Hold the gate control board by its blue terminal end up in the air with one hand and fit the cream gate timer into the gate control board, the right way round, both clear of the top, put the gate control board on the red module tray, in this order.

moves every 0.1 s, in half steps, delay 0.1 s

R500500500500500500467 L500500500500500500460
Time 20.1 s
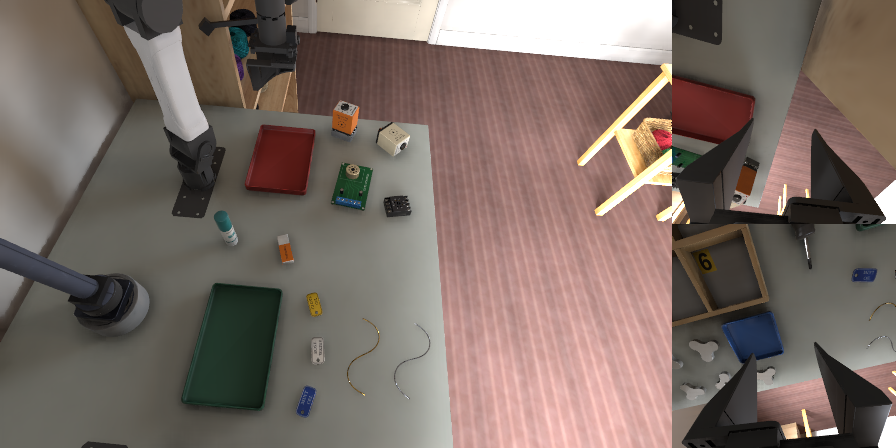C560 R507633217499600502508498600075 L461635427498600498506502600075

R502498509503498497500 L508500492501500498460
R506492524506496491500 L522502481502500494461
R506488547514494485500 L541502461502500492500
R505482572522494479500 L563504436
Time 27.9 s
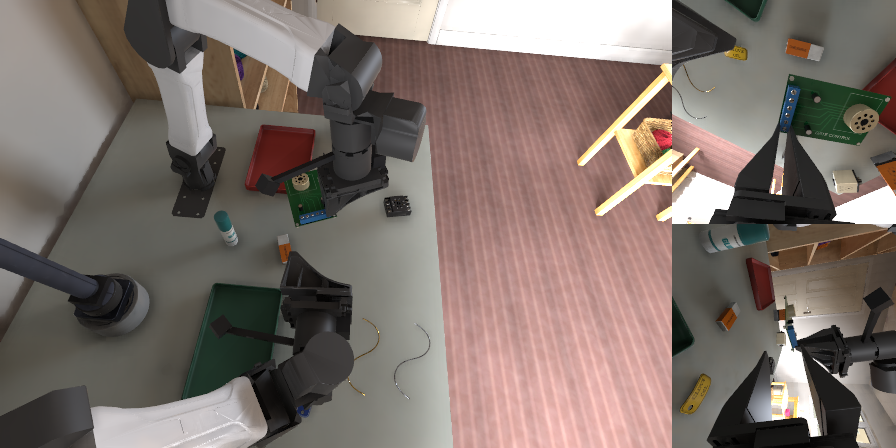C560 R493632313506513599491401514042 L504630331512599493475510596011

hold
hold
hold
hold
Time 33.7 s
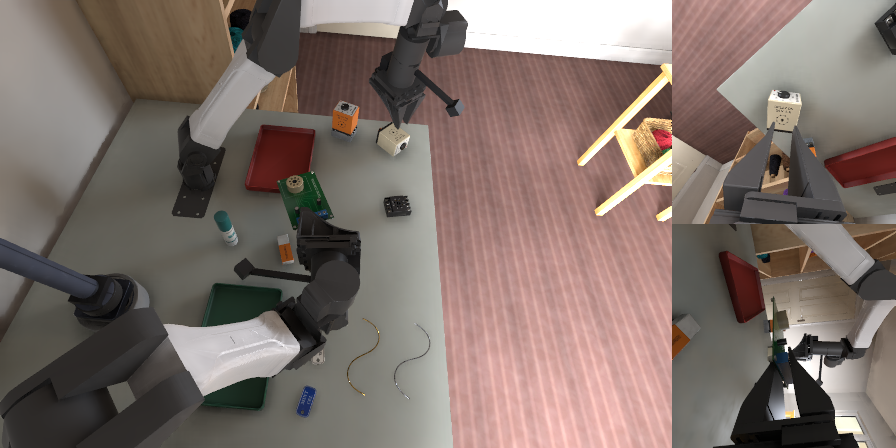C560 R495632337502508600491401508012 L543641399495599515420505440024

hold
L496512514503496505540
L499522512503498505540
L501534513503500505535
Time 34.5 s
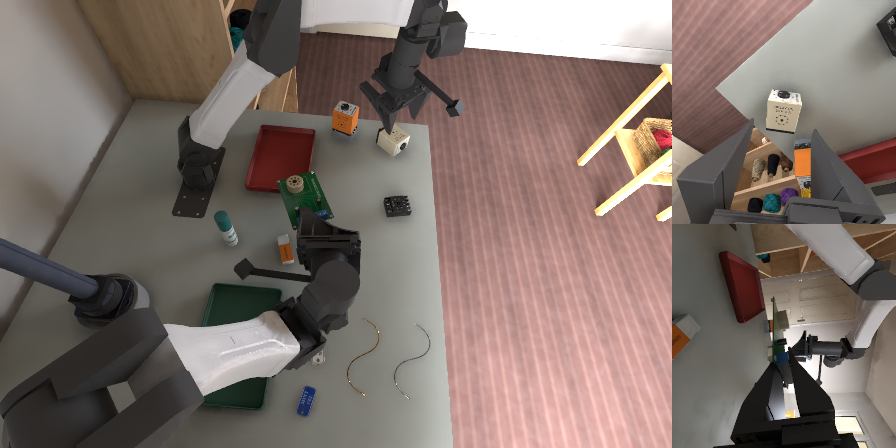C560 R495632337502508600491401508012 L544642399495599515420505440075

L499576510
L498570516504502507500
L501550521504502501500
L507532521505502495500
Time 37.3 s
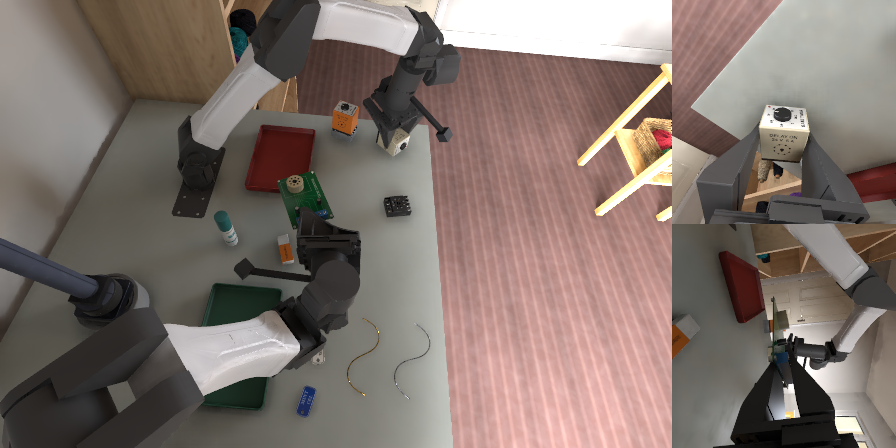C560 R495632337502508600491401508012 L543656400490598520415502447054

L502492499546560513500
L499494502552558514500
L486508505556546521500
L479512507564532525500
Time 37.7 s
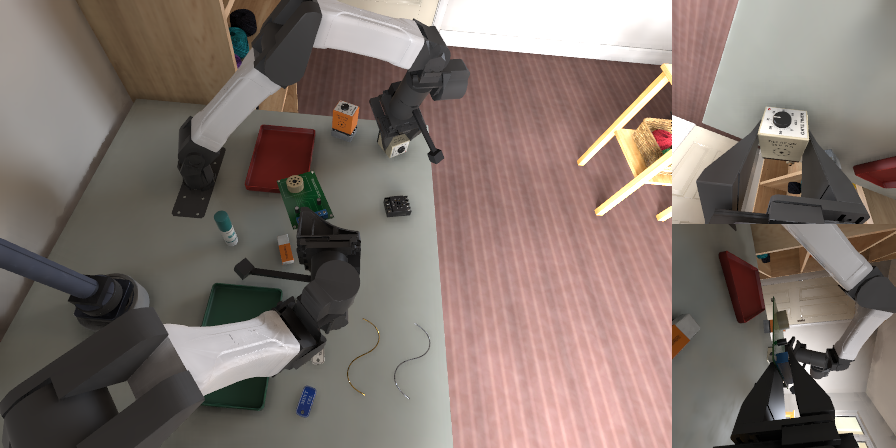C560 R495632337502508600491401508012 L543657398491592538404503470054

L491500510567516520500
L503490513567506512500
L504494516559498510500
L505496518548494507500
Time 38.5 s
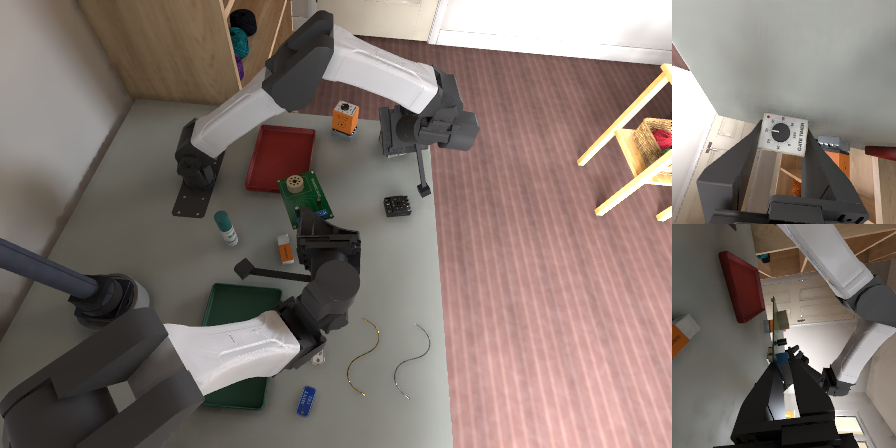C560 R495632337502508600491401508012 L543657397488567573402502482054

hold
hold
L499506502505500503460
L500508500505500503460
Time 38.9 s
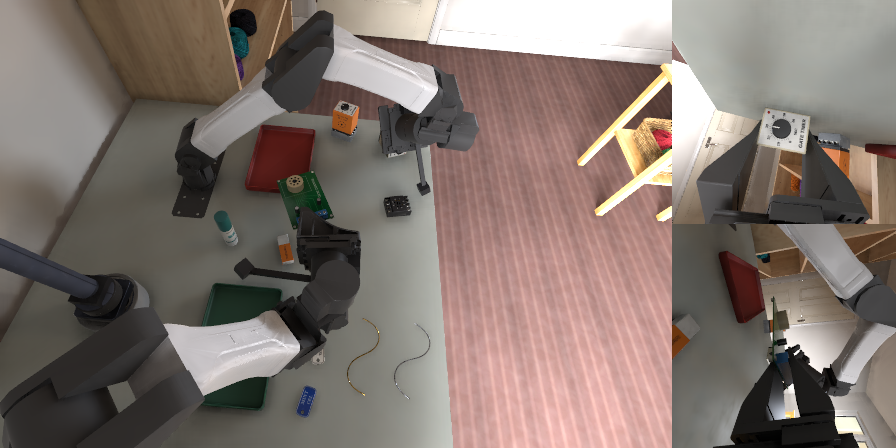C560 R495632337502508600491401508012 L543656398487565575402502481054

L500508500505502503490
L500508500505502503490
L500508500505502503490
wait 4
R506514510497502505500 L499480502504500499500
R506514510496502507500 L501456504505500495500
R505506512 L495434505505504497500
R505494514498502506500 L490420506504508501500
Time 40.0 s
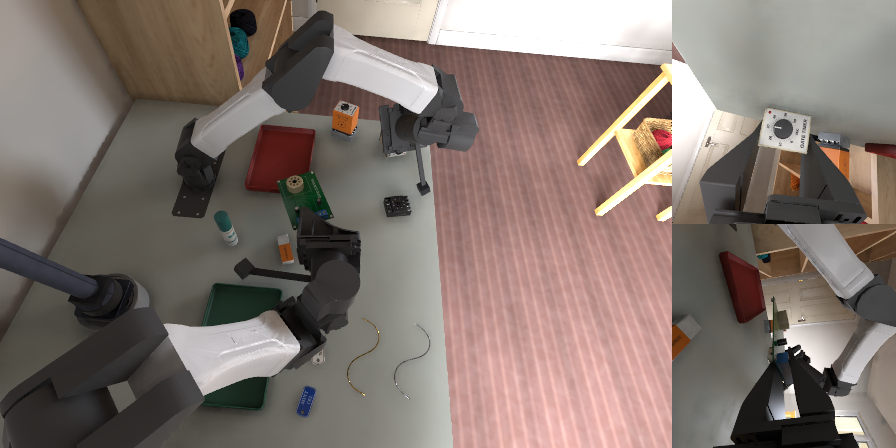C560 R495633337502509600491401509012 L542656398487565575402502481050

R504478516 L491414502503520505500
R503464521498502506500 L496416499501532511500
R501460525495502509500 L497426495499548518500
R498456531493502511500 L496444493496560530500
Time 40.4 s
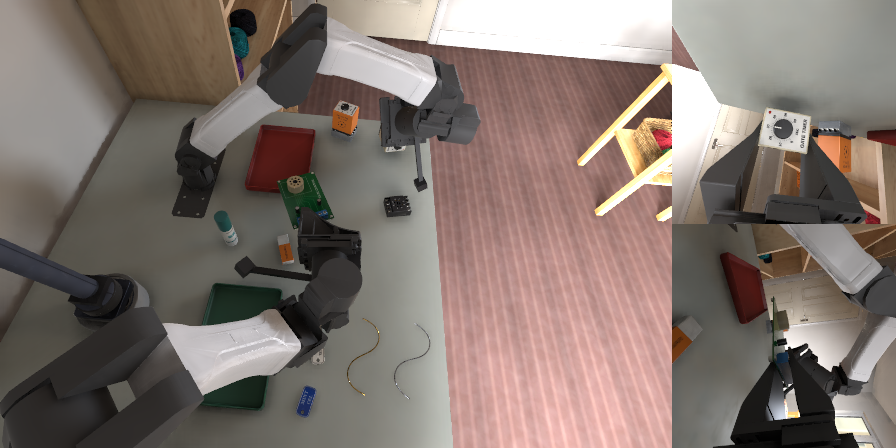C560 R495633337502510599494401510012 L541650398489565575401498488050

R498454531492502508500 L499460489496572538500
R499454527491502504500 L506464487495580542500
R503450521490504499500 L508458486497584543500
R508446517491504494500 L510444484499586543500
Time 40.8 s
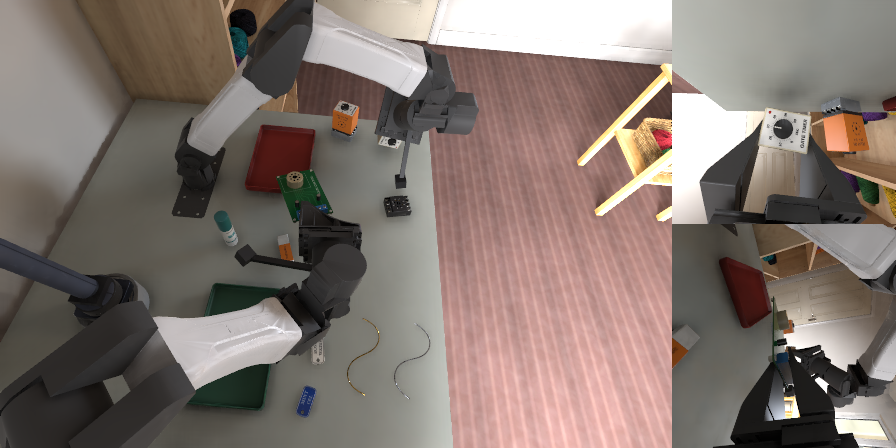C560 R495633340500516599500401516012 L539647398498566575404478516050

R518444509493506486500 L509430482501590544500
R529444501495506480500 L505420481502592548500
R536444497496508470500 L491410479504594555500
R543446493496508462500 L480402476506598564500
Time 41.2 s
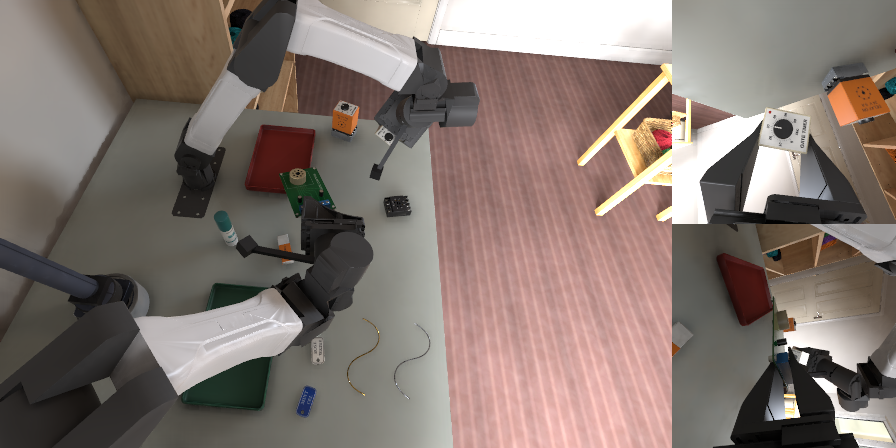C560 R496631341502521598498402521012 L538641396510568573423458549050

R551446489498508452500 L475388468508602564500
R564448486499510444500 L472376459509606565500
R581460485501514434500 L454376448510610571500
R595472486503518428500 L433382441514616580500
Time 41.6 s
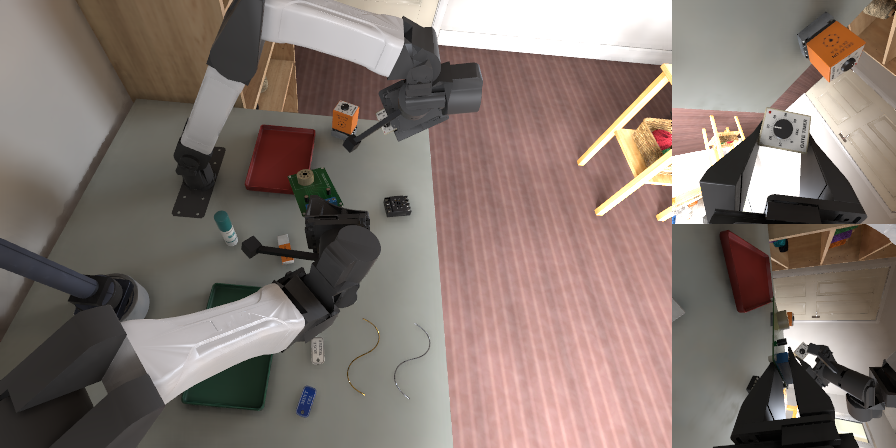C560 R501630340507524597483405525012 L536628392522570568464441572050

R600474492505522427500 L413392431516622587500
R599470500507524427500 L398404427519628590500
R588466518512528439500 L387426426525634592500
R576468533515530452500 L387448428528636588500
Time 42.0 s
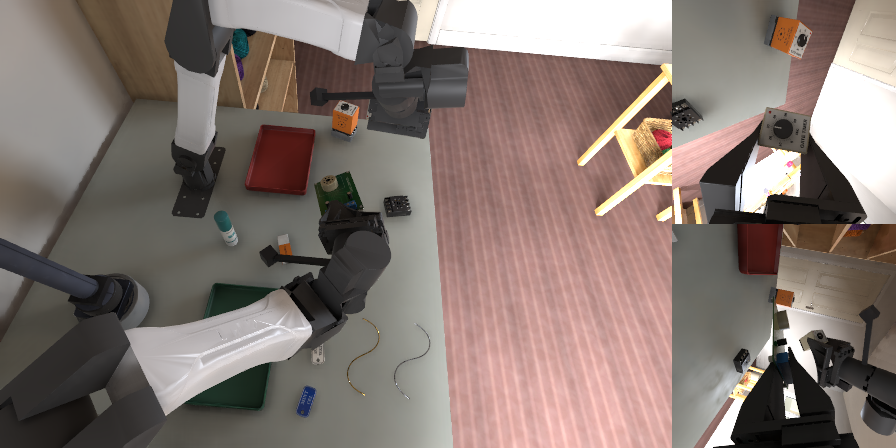C560 R510630338520521596461412528012 L527614381533574558526434570050

R560478545519530470500 L402474434530632574500
R547488550519530484500 L421494439529622562500
R530490550517524492500 L444506454523600546500
R519486545517518498500 L468508466518576532500
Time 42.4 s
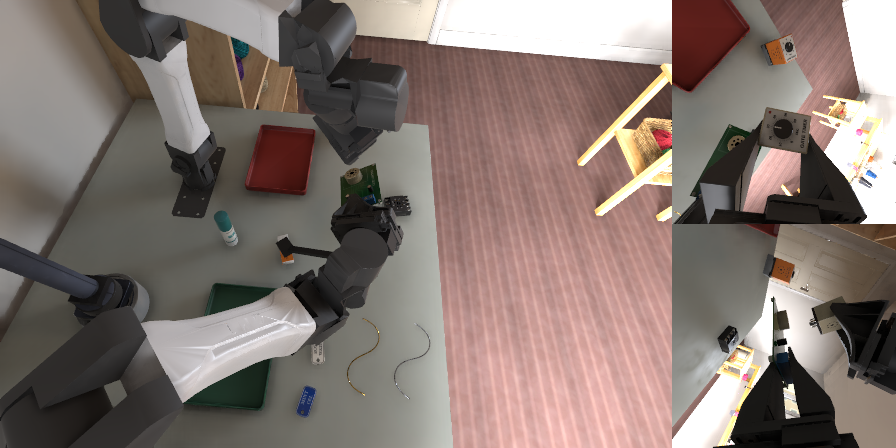C560 R518629342533514593453416529012 L513610370538580547578445530050

R518478532515514498500 L487504478510550517500
hold
R519474515
hold
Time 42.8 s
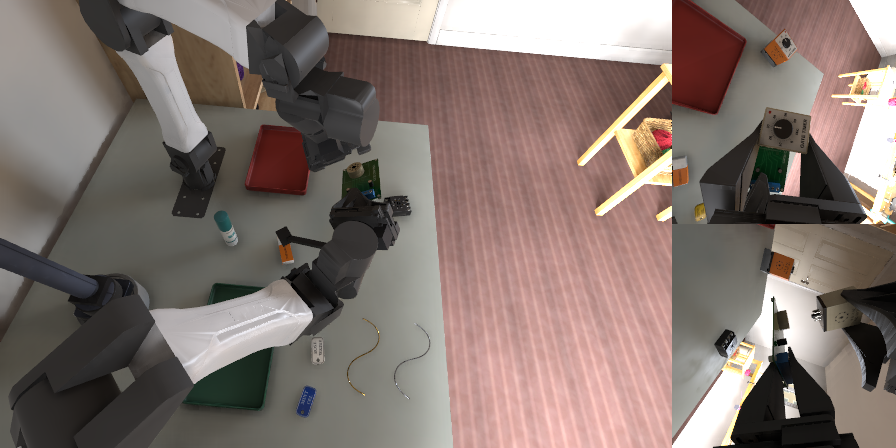C560 R518629345538511592456415529012 L509612368538582543589455507050

hold
hold
L508504488498504499500
L511514482499500502500
L517524476499500504500
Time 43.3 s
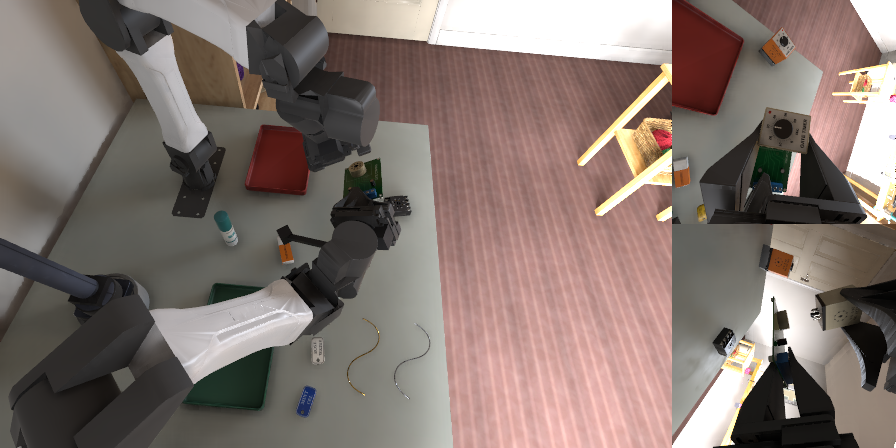C560 R519629345539511592456415529012 L510612368539582543589455505050

L523536469498500506500
L520544470500500508500
L516546473500500506500
L513536476499500504500
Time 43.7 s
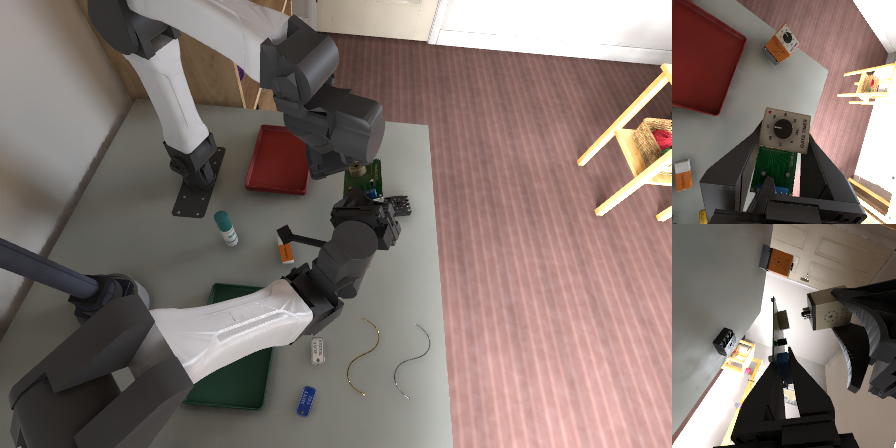C560 R519629345539511592456415529012 L511616366534583545591460504050

L509528482
hold
hold
hold
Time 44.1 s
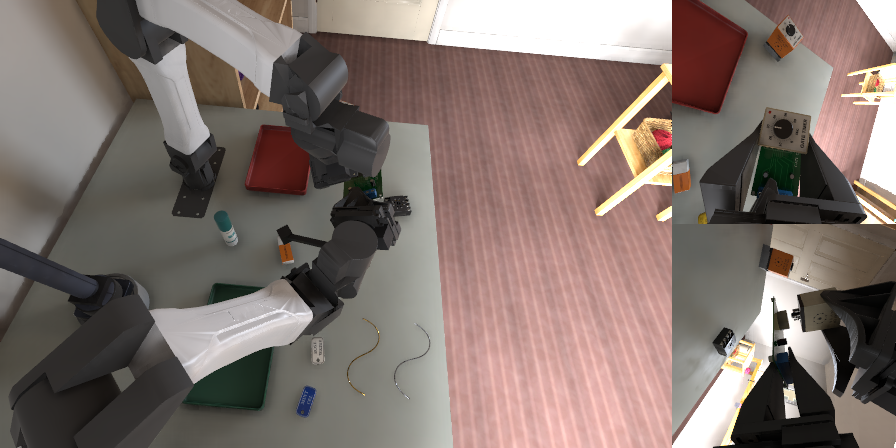C560 R519629345539511592456415529012 L512619365533583545592461504050

hold
L505502491502500499500
L506494493506500500500
L508498492507500498500
L512504493505500495500
L512504493
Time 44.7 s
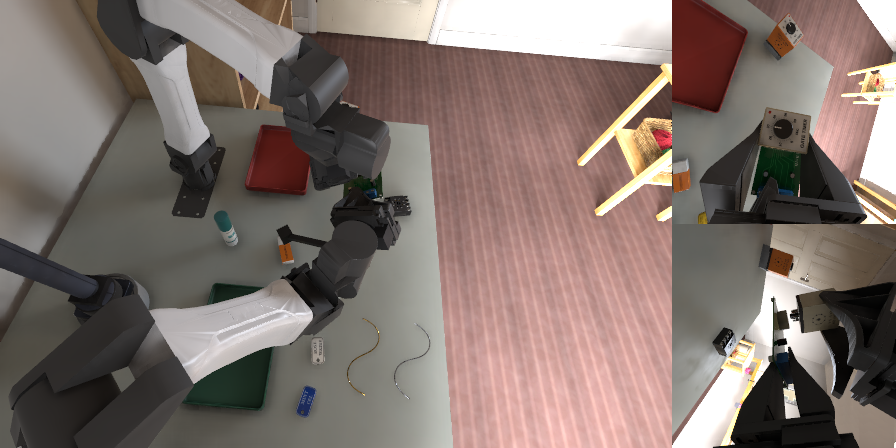C560 R519629345539511592456415529012 L512620364533583545592462503050

L512504495
L512504493
L512506495
L512508495
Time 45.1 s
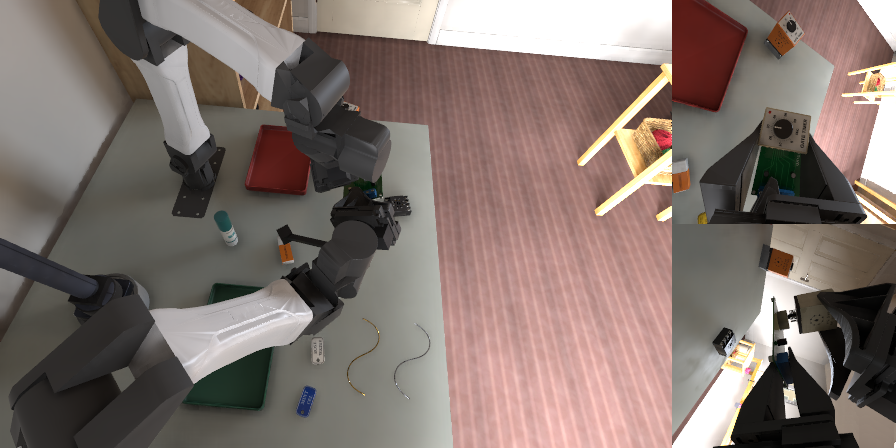C560 R519629346539511592456415529012 L512620364533583545592461503050

L512510495
R509484513 L514514493
L514518493
L512518493505500497500
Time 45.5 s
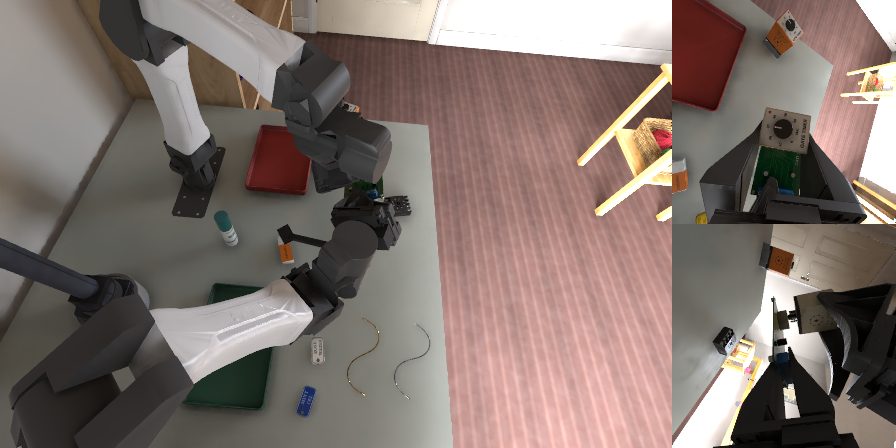C560 R519629345539511591456415529012 L513620363533583545592461503050

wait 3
R497466520512496493500 L513502497502502494500
R491452527517494490500 L517494498499504489500
R484444529520492489500 L529498493
R481438532520490489500 L538502490
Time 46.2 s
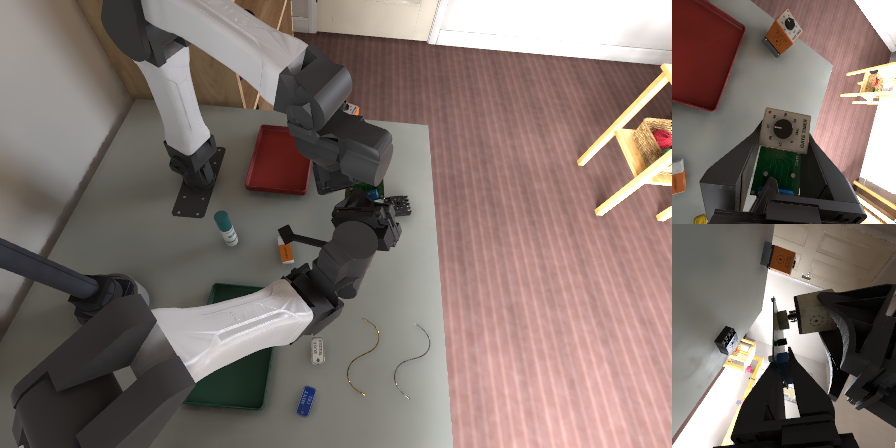C560 R519629345540511591456415530012 L513621363534582546592461503050

R479438532520488489500 L540504488496504491500
hold
R479434532522488487500 L537510485
R481428530 L533514486493502494500
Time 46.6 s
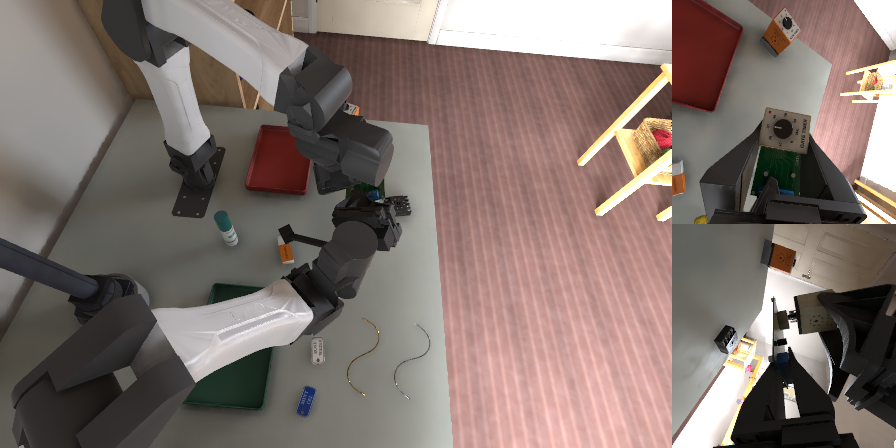C560 R519629346540511591456415530012 L514621364534582546592461502050

R488424530523492485500 L526518486495502497500
R493426527523494485500 L522522487494502498500
R500448523517498490500 L519522491496502499500
R505470518512500493500 L518520495499500498500
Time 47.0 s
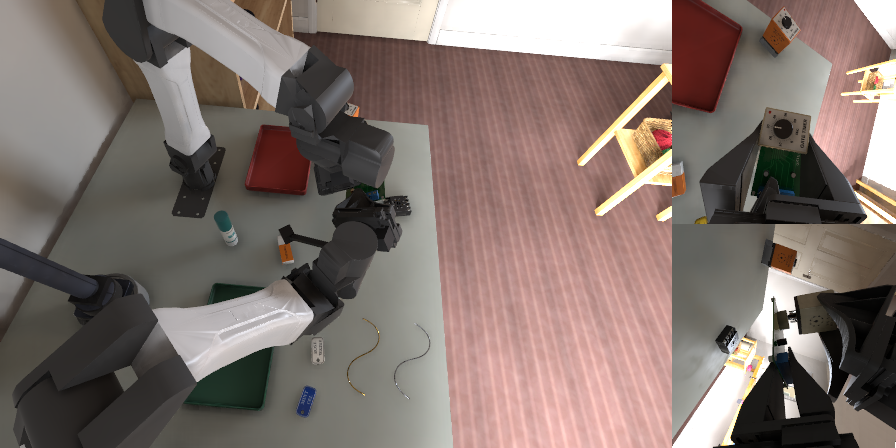C560 R519629346540511591457415530012 L514621364533582546592462501050

R506474516510500494500
L516518496
R504472518
hold
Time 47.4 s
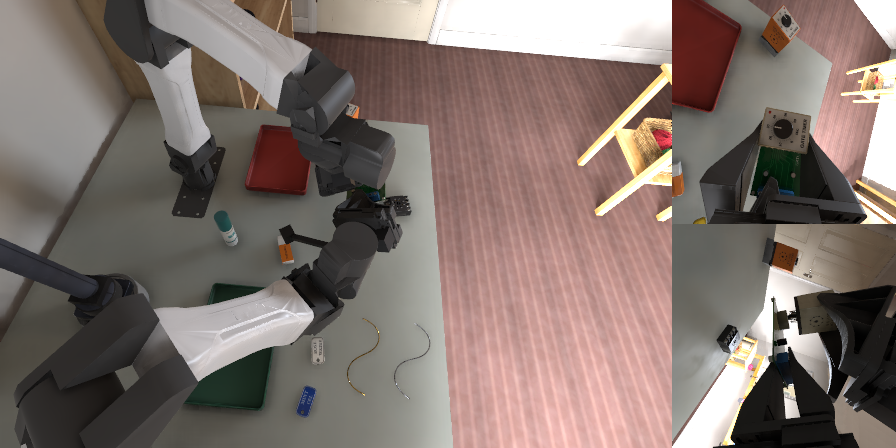C560 R520630345541512590457415531012 L514622363533582546592462501050

R501468519
R496460524514496493500 L514508495495502497500
R489452526517492492500 L516502494489504493500
R483446531519490491500 L525506490
R479440532520488489500 L535510487488504492500
R477440533 L537510485
R475440533520486489500 L537510485
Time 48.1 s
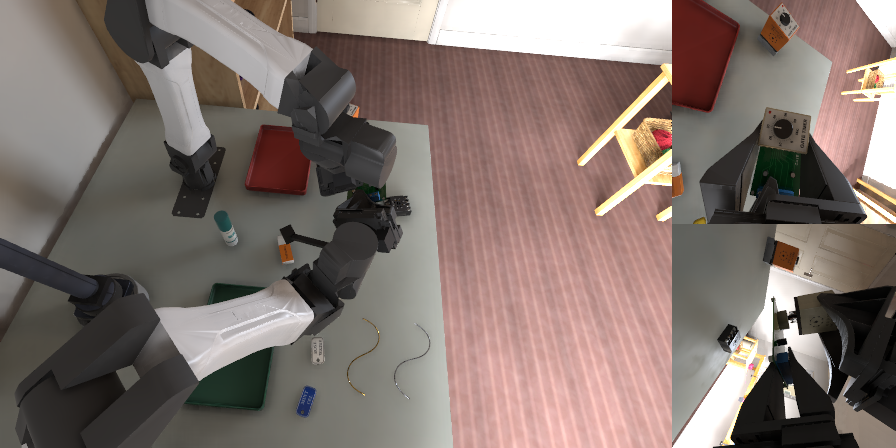C560 R520630345542512590457415531012 L515622364534582546592462501050

R477434533522486487500 L532514482
R481426532523488485500 L526520480488502497500
R488422530525490484500 L520526480489504501500
R493424527523494483500 L513530481489504503500
R501448521518496488500 L512530485491502504500
R504470516512500493500 L511528489493502502500
R506476516510500494500
L511526490
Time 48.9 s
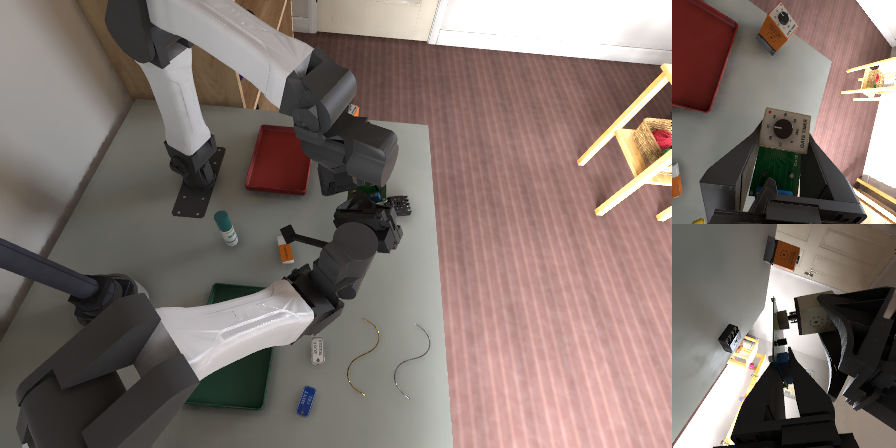C560 R520630345542512590458415531012 L516622364534582545592462501050

R504474516
L508524492495502503500
L508524492
R502470517 L508522492
R499458520515496492500 L510514494494502498500
R496446524517496490500 L509506498493502496500
R493436527520494487500 L511512497492502498500
R490430528522492487500 L513520497494502500500
R488428528 L515526498495502503500
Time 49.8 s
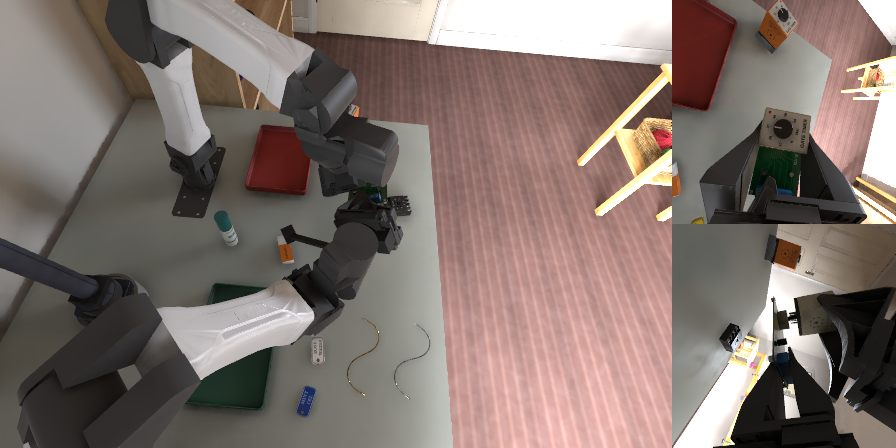C560 R521631345543512590458415532012 L516623364534582545592461501050

R486428529523490485500 L515530498
R486424529 L514534493495502505500
R485422531525490484500 L512536487493504504500
R488422530 L511538482490504506500
R490428528523492485500 L510540480
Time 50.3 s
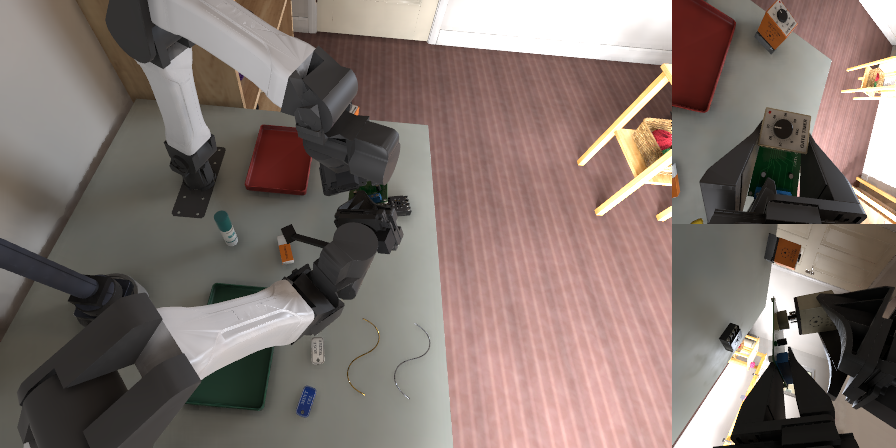C560 R521631345543512589458415531012 L517623364534583545592462500050

R498448522518496488500 L509536484
R504468518512500493500 L509532488493502504500
R506472516510500494500 L509530490495502503500
R506472516
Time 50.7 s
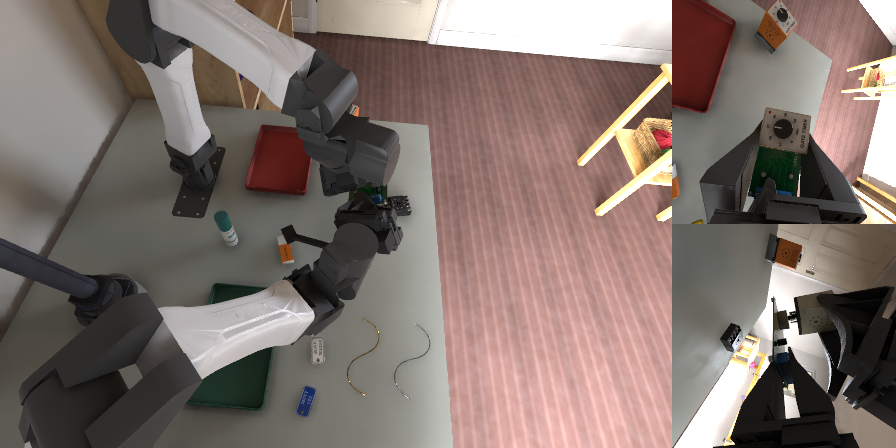C560 R521631345543512589458415532012 L517623364534583545592462500050

L507528489
hold
L507524489
R496460522515496492500 L509514490490504497500
R488450528517494490500 L512506487489506495500
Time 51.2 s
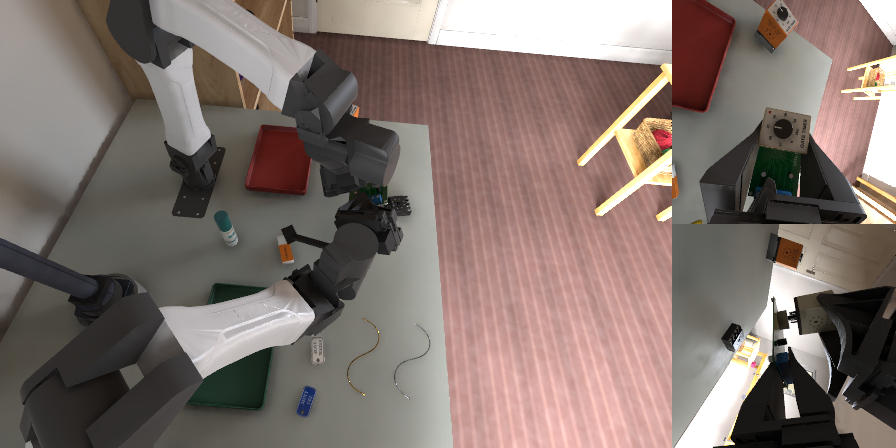C560 R521632345544513589459415532012 L517624364534583545592462500050

R483444533519490491500 L520510480487506494500
R478436535522488489500 L528514474
R476436535 L533514471486504492500
R476436537 L533514470484504491500
R478430535522488487500 L531518471485504494500
R482424535525490486500 L526522474486504496500
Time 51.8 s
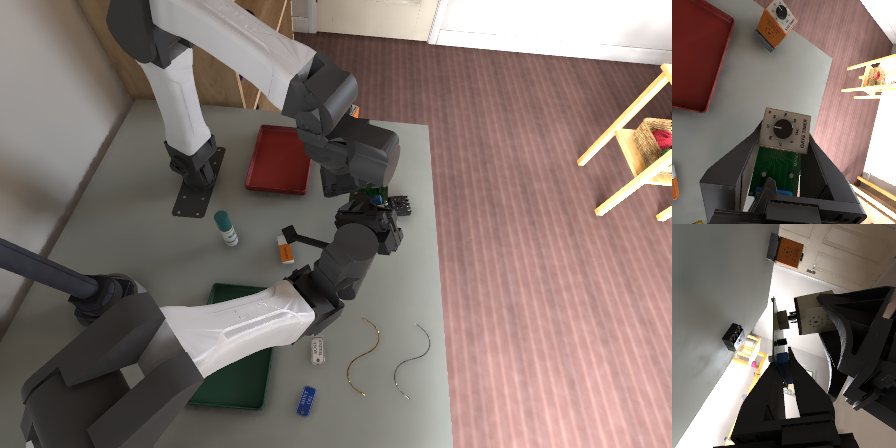C560 R521632345544513589459415532012 L517624364535583544592461500050

R490420530525492484500 L518526478490502499500
R495422528523494483500 L513528483491502502500
R501444521518498488500 L510528484493502502500
R504468518512500493500 L510528486
R506474516510500494500
L509526488
hold
L508526488
R501470519 L508524488
R494462523514496493500 L509514488490504497500
R488452530517492492500 L514504487485506494500
R480446534519490491500 L522510481
R476440537520486489500 L530516475483506493500
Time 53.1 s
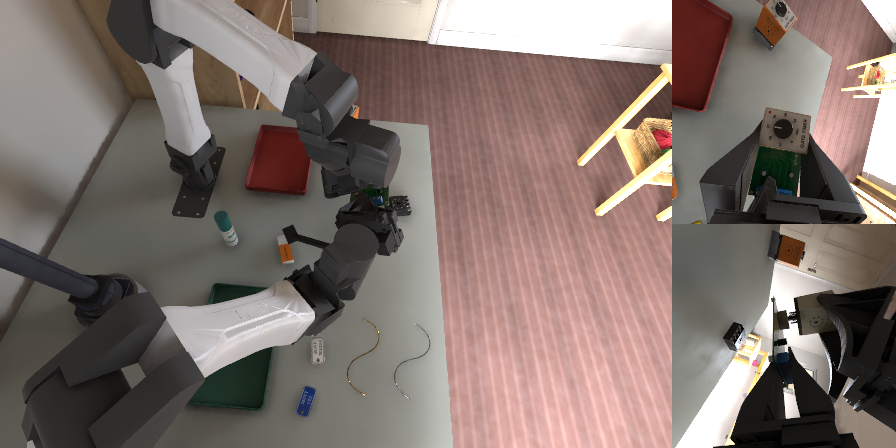C560 R522633345545513589460415533012 L518624364535583544592461499050

R473438538 L533514471484506491500
R471438538 L536512468
R476432537522486487500 L531516471
R480424534525488486500 L524520473486504496500
R490418530525492484500 L516526478487504501500
R497418526525494484500 L509530484491502504500
R503442521518498488500 L508528486
R505466518512500493500 L508528488493502502500
R506472516510500494500
hold
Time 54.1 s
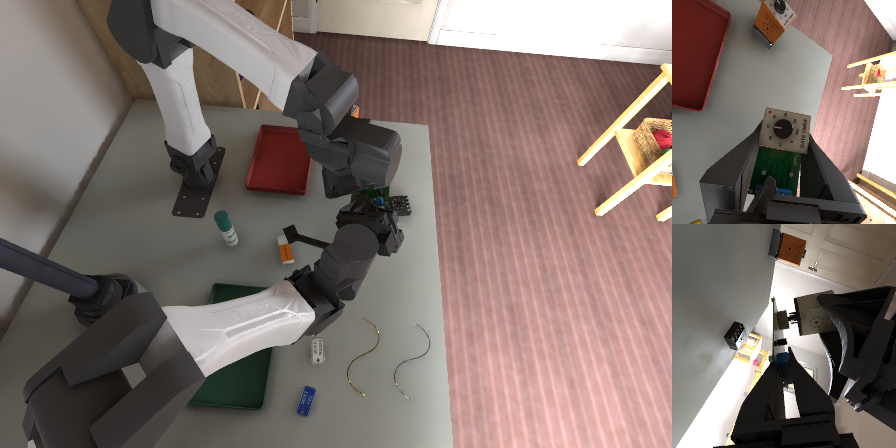C560 R522633345546513588460415534012 L518625363536583543592461499050

hold
R504470518
R504468518512498493500 L507524489493502502500
R498456522515496492500 L506514491492504498500
R495444526517494490500 L508504492493504496500
R490434528520492487500 L512512493
R487426532522490487500 L515518492494504498500
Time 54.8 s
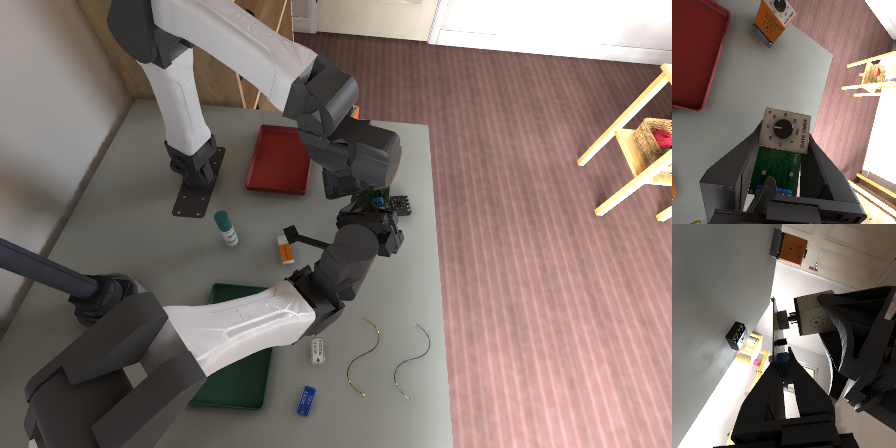C560 R522633345546514588460415534012 L518625363536583543592461499050

R485426531 L519522493
R485426531 L519524491
R487422532525490486500 L517528490494504500500
R487418534525490484500 L514532487491504502500
R489416532525492484500 L510536484491504504500
R494422529525494484500 L507538483490504506500
R500442525518498488500 L508532486493502504500
